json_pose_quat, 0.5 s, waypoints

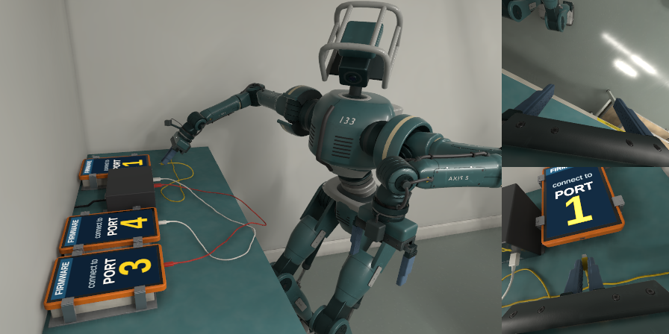R 429 -579 55, 61 -19 -77, -31 -95 -1, 11. L 363 391 162, 0 0 -100, 0 100 0, 110. Base. Camera 974 749 666, -54 -73 -41, -81 58 4
{"right": {"position": [0.429, -0.579, 0.055], "rotation": [0.047, 0.928, -0.151, 0.336], "gripper": 0.011}, "left": {"position": [0.363, 0.391, 0.162], "rotation": [0.000, -0.001, 1.000, 0.000], "gripper": 0.110}, "base": [0.000, 0.000, 0.000]}

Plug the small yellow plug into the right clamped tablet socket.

{"right": {"position": [0.443, -0.584, 0.055], "rotation": [0.048, 0.928, -0.152, 0.337], "gripper": 0.000}, "left": {"position": [0.363, 0.391, 0.163]}}
